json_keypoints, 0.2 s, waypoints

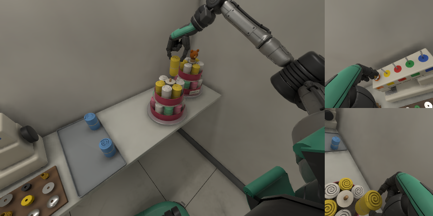R 596 -318 283, 0 1 -100, 69 73 1, 20, tips 15 22 124, 15 72 125, 6 43 69, -10 41 62, -22 40 56. L 352 418 340, 1 0 -100, -86 -51 -1, 96, tips 15 12 123, 21 -106 124, 4 -106 125, -13 -107 122, -28 -104 102. Base. Head -24 39. Camera 134 -35 513, 62 -32 -72, -40 -91 5
{"right": {"points": [595.8, -318.5, 403.1, 582.3, -332.3, 282.9, 610.1, -302.9, 283.2], "thumb": [15.5, 21.9, 123.9], "index": [15.0, 71.5, 125.1], "middle": [6.2, 43.2, 69.2], "ring": [-9.8, 40.7, 61.7], "little": [-21.7, 40.1, 55.9]}, "left": {"points": [351.0, 418.2, 459.6, 302.6, 388.0, 339.2, 402.2, 447.5, 340.1], "thumb": [15.1, 12.0, 123.1], "index": [21.1, -105.7, 124.2], "middle": [4.0, -106.2, 125.3], "ring": [-12.5, -106.9, 121.6], "little": [-28.1, -104.4, 102.2]}, "base": [0.0, 0.0, 0.000], "head": [-0.417, 0.681]}

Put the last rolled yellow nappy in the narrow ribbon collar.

{"right": {"points": [603.8, -326.6, 390.9, 589.0, -328.4, 271.1, 606.9, -309.7, 271.4], "thumb": [15.8, 25.4, 123.3], "index": [15.3, 68.0, 124.5], "middle": [6.2, 43.2, 69.1], "ring": [-9.9, 40.4, 62.3], "little": [-21.0, 39.6, 56.3]}}
